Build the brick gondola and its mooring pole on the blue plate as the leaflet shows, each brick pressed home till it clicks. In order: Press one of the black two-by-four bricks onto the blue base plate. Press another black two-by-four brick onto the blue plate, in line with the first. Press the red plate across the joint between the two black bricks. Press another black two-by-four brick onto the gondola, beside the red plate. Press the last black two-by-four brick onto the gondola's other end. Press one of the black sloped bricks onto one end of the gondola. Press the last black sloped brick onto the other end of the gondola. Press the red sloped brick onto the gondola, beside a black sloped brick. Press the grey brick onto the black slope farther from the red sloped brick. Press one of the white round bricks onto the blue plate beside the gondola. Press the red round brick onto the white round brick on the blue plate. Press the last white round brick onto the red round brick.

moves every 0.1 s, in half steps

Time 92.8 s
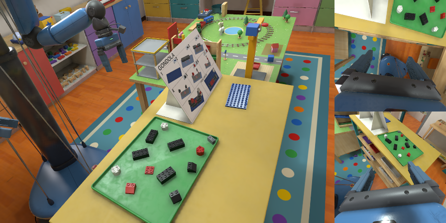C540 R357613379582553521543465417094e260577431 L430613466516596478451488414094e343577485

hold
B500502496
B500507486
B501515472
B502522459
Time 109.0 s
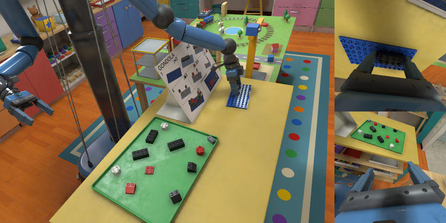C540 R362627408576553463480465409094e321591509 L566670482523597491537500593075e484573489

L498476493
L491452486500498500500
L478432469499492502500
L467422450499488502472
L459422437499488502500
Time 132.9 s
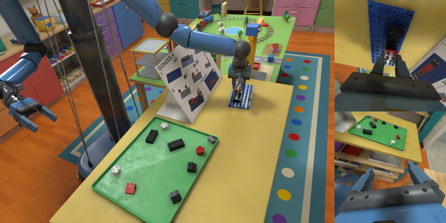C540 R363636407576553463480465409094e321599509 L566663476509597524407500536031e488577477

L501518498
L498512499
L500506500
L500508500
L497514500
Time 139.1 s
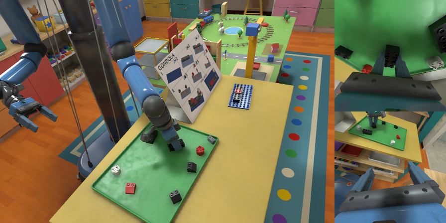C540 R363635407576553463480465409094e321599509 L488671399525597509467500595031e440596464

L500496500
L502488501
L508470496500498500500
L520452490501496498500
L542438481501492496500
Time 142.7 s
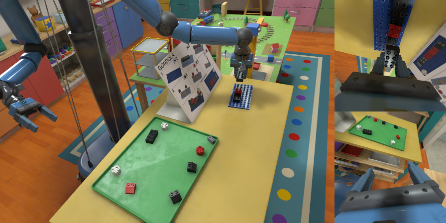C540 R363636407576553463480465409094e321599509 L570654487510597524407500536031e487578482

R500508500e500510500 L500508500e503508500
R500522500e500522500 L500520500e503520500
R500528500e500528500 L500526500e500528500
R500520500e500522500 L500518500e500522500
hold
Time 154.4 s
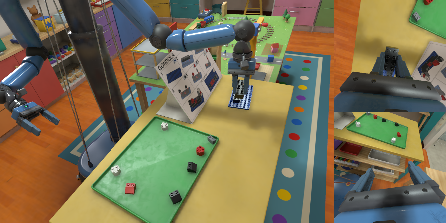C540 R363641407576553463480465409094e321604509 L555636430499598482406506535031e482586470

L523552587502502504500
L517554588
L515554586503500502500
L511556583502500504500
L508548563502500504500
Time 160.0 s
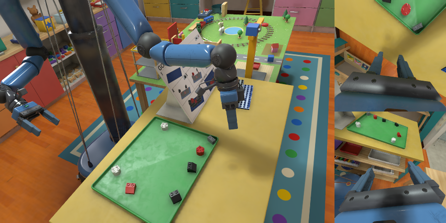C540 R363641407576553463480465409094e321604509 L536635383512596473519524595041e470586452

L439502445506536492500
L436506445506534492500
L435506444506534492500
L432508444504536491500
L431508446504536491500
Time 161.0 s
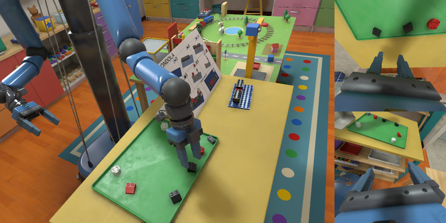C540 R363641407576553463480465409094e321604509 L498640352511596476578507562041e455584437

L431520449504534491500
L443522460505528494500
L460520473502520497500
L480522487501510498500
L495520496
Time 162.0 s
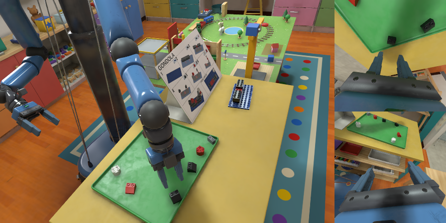C540 R363641407576553463480465409094e321604509 L485648342511597477590500543041e451580430

R500526500e500528500 L502526501e499530502
R500538500e500540500 L500540500e499540502
R500546500e500542500 L500546500e500542500
R500546500e500542500 L500544500e500540500
R500536500e500540500 L500536500e500542500
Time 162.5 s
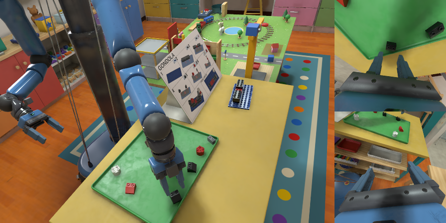C540 R363653407576553463480465409094e321614509 L485660342511597477590500543041e451590430

R499522502e500532500 L500522500e499532502
hold
hold
hold
R500500500
hold
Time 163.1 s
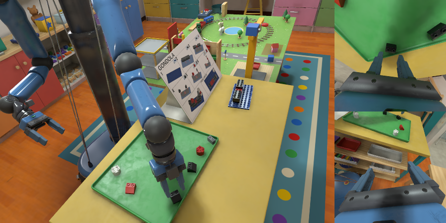C540 R363654408576553463480465409094e321618509 L485661343511597477590500543041e451594430

L498510499
L497530500498502499500
L497540500
L500534500
L500520500500500500460
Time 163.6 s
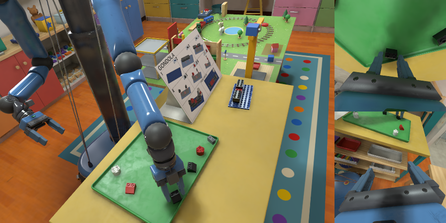C540 R363654407576553463480465409094e321618509 L485669342511597476591500542041e451592429

L500510500
L500504500
hold
hold
hold
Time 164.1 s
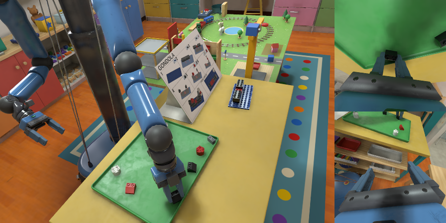C540 R363654407576553463480465409094e321618509 L485670342511597476591500542031e451592428

L500498500
L500494500
L505484504
L517466508
L539452514501504498500
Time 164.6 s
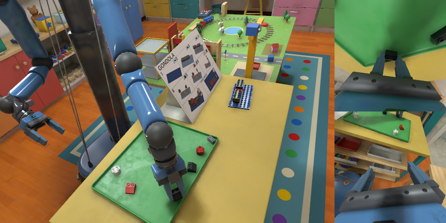C540 R363654407576553463480465409094e321618509 L486666343511597476591500542031e451593430

L566448525501510498500
L584454535501512498500
L595460541502512497500
L596468542502512497500
L597474545501512498500
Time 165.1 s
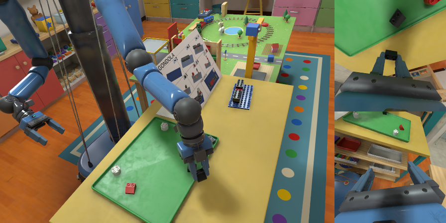C540 R363654407576553463480465409094e321618509 L509654352510597476595498532031e462593434

L594478548500512497500
L595482551501512496500
L593484557500512497500
L590486560498512496500
L585490566496512495500
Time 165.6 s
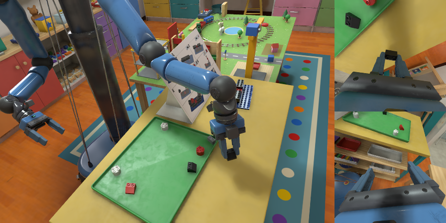C540 R363654407576553463480465409094e321618509 L535649367510596475598495521031e474589440

L579492571495514496500
L574492578495514496500
L571494583498514493500
L563496587502514494500
L556496592504514498500
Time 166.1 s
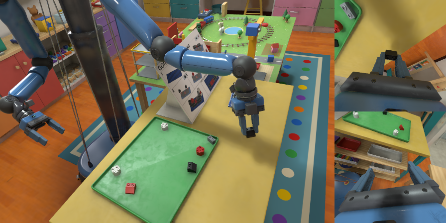C540 R363654407576553463480465409094e321618509 L555648389510595471599491507031e483590452

L551494595503514502500
L544496598504512505500
L537496600504512505500
L531496603502514507500
L525496606502514507500
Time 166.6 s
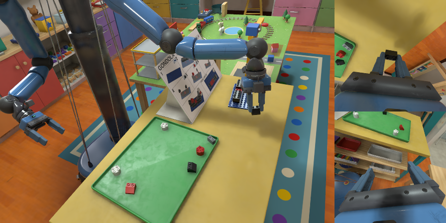C540 R363654407576553463480465409094e321618509 L567647417503596472600495494031e492588463

L521496608502514504500
L517498608502514504500
L514500608503512502500
L511500608502512501500
L506504609502514501500
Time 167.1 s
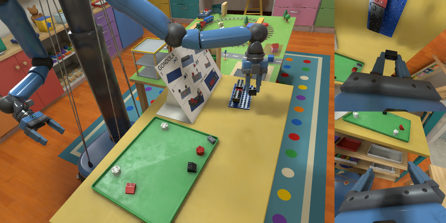C540 R363654407576553463480465409094e321618509 L572646447496596474598499481031e495588477

L503504610502514501500
L501506608502512501500
L500508607502512501500
L497512608500512500500
L495518596500512500500
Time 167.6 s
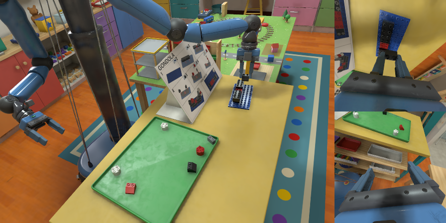C540 R363654407576553463480465409094e321618509 L572649478492596475595499469031e497588491

L496520572502510501500
L498518543503506500500
L498516519
L500512503500500500500
L500506500
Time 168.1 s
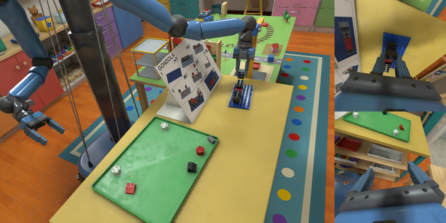C540 R363654407576553463480465409094e321618509 L571654488491597476593500464031e498586496

L500502500
hold
hold
L500510500
L499520502
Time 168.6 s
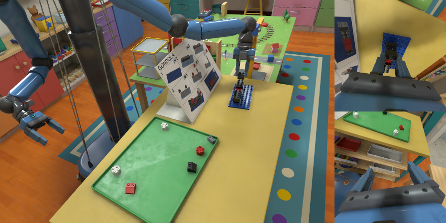C540 R363654408576553463480465409094e321618509 L571655488491597476593500464031e498586496

L499520502
L502518501
L500512500
L500508500
L497508500
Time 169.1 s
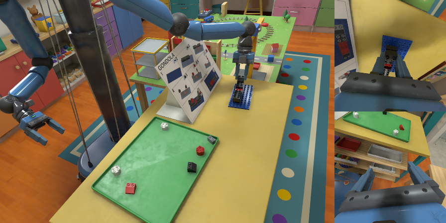C540 R363654408576553463480465409094e321618509 L571659489491597475593500464031e499585496

L497512500502500501500
L494518501500500503500
L493524500
hold
hold
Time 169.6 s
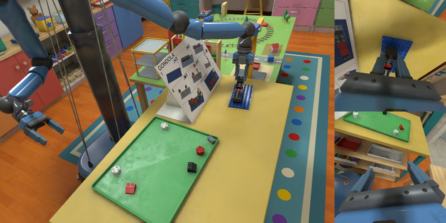C540 R362654408576553463480465409094e321618509 L571660489491596475593500464031e500583496

hold
L497512500
L500504500500500500513
hold
hold
hold
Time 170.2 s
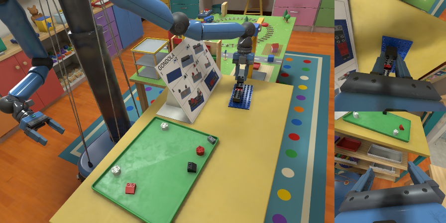C540 R362654407576553463480465409094e321618509 L571660489491596475593500464031e500584496

hold
hold
hold
hold
L500502500
hold
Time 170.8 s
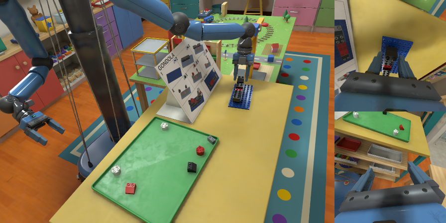C540 R363654407576553463480465409094e321618509 L571661489491596475593500464044e500584496

L500494500
L501474496
L504452491500496500500
L514436468501484498500
L525432444504474495497
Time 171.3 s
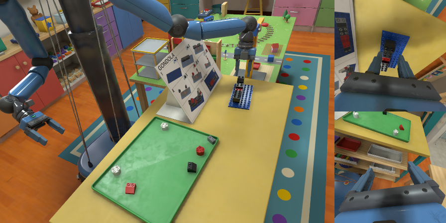C540 R363654408576553463480465409094e321618509 L573651486493597475595499469044e498587494

L527440420504470495500
L523452410502468494500
L520464403499470494500
L514472401498470496500
L511476398498470499500
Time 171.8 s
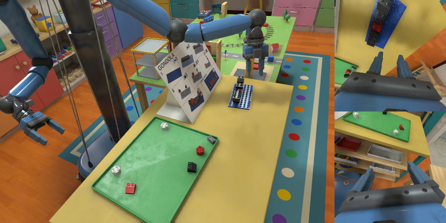C540 R363654407576553463480465409094e321618509 L579639463504597477600495495041e497587482

L508482396498470503500
L502484394498470503500
L495486396497468500500
L487492398497468498500
L481494398496470495500
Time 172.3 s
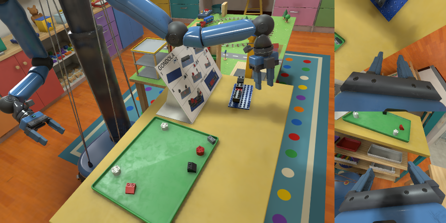C540 R363654407576553463480465409094e321618509 L579635434510597477597496525041e496585468

L473496400496470495500
L466500402496470495500
L458504406496472495500
L453506410496474495500
L447506413500472497500
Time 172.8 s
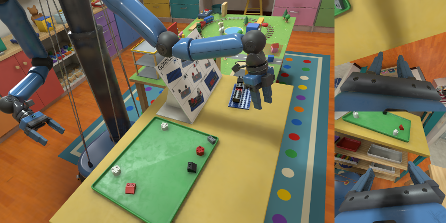C540 R363654407576553463480465409094e321618509 L568635404522595479584492553041e487590456

L442506417502470501500
L439508417501472498500
L438508419502474497500
L435508424504474498500
L431510429505472496500
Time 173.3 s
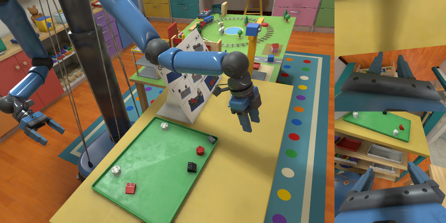C540 R363654407576553463480465409094e321618509 L552637382528595488567489573041e477590443

L423514435502470497500
L416518445500470497500
L409524457497468498500
L407530471494468498500
L405534484491470498500
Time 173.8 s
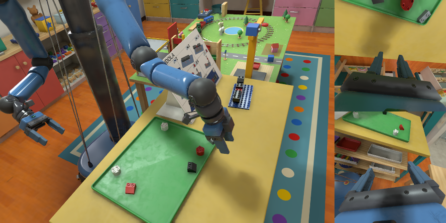C540 R363654407576553463480465409094e321618509 L528643368533594497542488590041e464593436

L405542497488470499500
L408548506487470500500
L414550515487472500500
L436546515489480502500
L460538510493488502500
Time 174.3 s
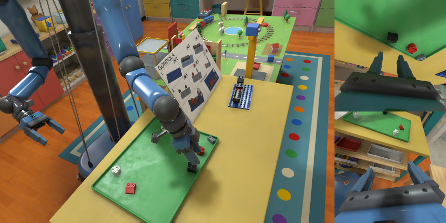C540 R362654407576553463480465409094e321618509 L504656370534594495518499598041e450604444

L481530506496494502500
L495524504
L500514500500500500500
hold
hold
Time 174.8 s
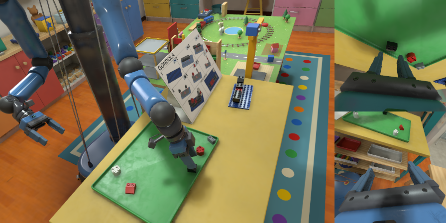C540 R363654407576553463480465409094e321618509 L502661370534594495515500599041e448606446

hold
L500520500
L501540498500502500500
L501538498
L501526498500502500460
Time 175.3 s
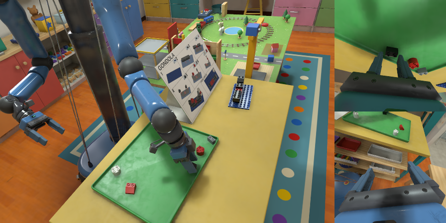C540 R363654407576553463480465409094e321618509 L502668370534594494516500599041e448605445

L500514500
L502504501
hold
L500500500
hold
hold
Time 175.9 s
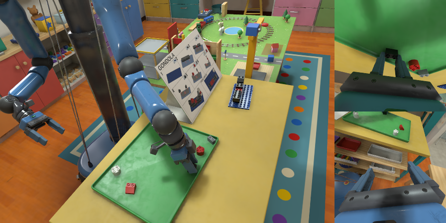C540 R363654407576553463480465409094e321618509 L502670370534594494516500599031e449605445

L499496502
L499494502
L500494500
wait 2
L500500500
R500498500
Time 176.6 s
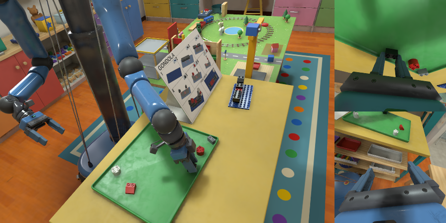C540 R363654407576553463480465409094e321618509 L502669370534594494516500599031e449605446

R500490500e500490500 L500490500e500490500
R500474500e500474500 L500474500e500474500
R500460500e500462500 L500458500e500462500
R500450500e500458500 L499450502e500460500
R500450500e500458500 L499452502e500460500
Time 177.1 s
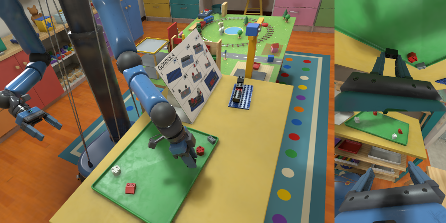C540 R363646407576553463480465409094e321611509 L502660370534594494516500599031e449598446

R500456500e500460500 L500456500e500460500
R500462500e500460500 L500460500e500460500
R500466500e500460500 L500466500e500458500
R500478500e500466500 L500478500e501464498
hold
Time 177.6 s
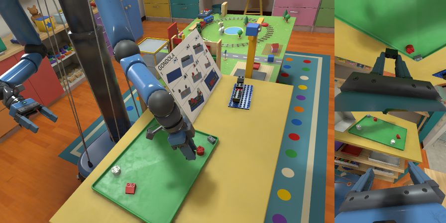C540 R363636407576553463480465409094e321600509 L502651370534594494516500599031e449587445

hold
L500500500
hold
hold
L518496519502492501500
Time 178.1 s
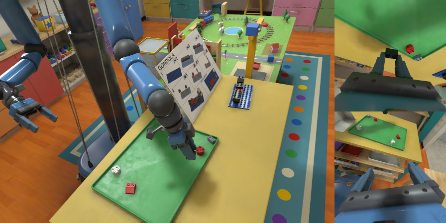C540 R363636407576553463480465409094e321600509 L502651370534594494516500599031e449587445

L537492538503482502500
L552490554505474504500
L562490564506468505500
L565490571509464504500
L565490573509464504500
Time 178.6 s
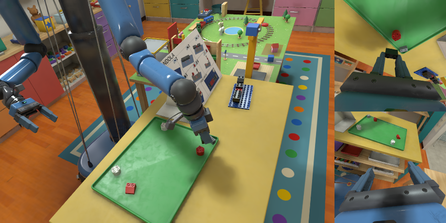C540 R363636407576553463480465409094e321600509 L518648387529595509487494599031e455586447

L563490572509466504500
L561492573510466507500
L555494573508466506500
L551496578505464504500
L548496583502464501500
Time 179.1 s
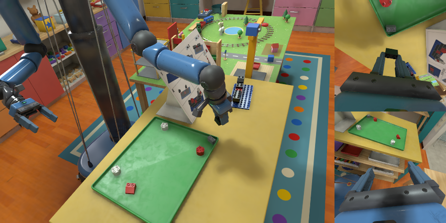C540 R363636407576553463480465409094e321600509 L534647408519595523455487589031e466583450

L548498586501464498500
L547500587501464496500
L546500589500466493500
L545502591499466492500
L544504588497466490500
